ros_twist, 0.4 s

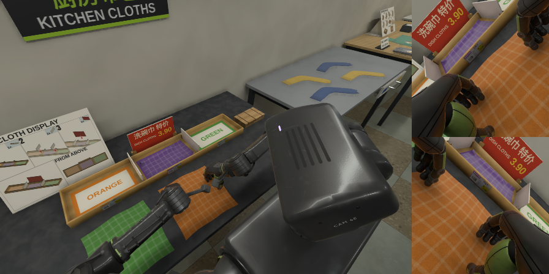R 391 -85 31, 0 1 -100, 99 12 0, 46, tips 15 16 124, 21 77 126, 4 77 125, -12 78 122, -28 80 109. L 407 85 31, 1 0 -100, -96 27 -1, 46, tips 15 -16 124, 21 -77 125, 4 -78 125, -13 -78 121, -28 -80 109. Base. Camera -4 252 764, 59 -45 -66, -62 -79 -2

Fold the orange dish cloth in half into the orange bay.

right_twist: {linear: {x: -0.002, y: 0.002, z: -0.039}, angular: {x: -0.01, y: -0.02, z: 0.00}}
right_gripper: {position: 0.046}
right_thumb: {thumb_x: 0.000, thumb_y: 0.000, thumb_z: 0.000}
right_index: {index_x: 0.000, index_y: 0.000, index_z: 0.000}
right_middle: {middle_x: 0.000, middle_y: 0.000, middle_z: 0.000}
right_ring: {ring_x: 0.000, ring_y: 0.000, ring_z: 0.000}
right_little: {little_x: 0.000, little_y: 0.000, little_z: 0.000}
left_twist: {linear: {x: -0.002, y: 0.000, z: -0.037}, angular: {x: -0.01, y: -0.02, z: 0.00}}
left_gripper: {position: 0.046}
left_thumb: {thumb_x: 0.000, thumb_y: 0.000, thumb_z: 0.000}
left_index: {index_x: 0.000, index_y: 0.000, index_z: 0.000}
left_middle: {middle_x: 0.000, middle_y: 0.000, middle_z: 0.000}
left_ring: {ring_x: 0.000, ring_y: 0.000, ring_z: 0.000}
left_little: {little_x: 0.000, little_y: 0.000, little_z: 0.000}
cmd_vel: {linear: {x: 0.000, y: 0.000}, angular: {z: 0.000}}
